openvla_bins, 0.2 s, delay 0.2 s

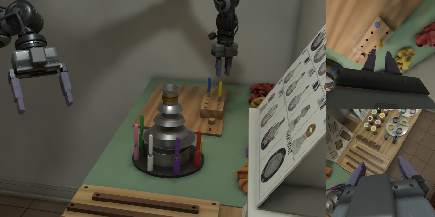R -257 -11 941, 29 93 -22, -88 17 -45, 94. L 241 -146 1743, -2 92 39, 94 -11 31, 29. Camera 1561, 2 -92 -39

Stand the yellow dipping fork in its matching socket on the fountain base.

128 128 128 128 128 128 255 128 128 128 128 128 128 81
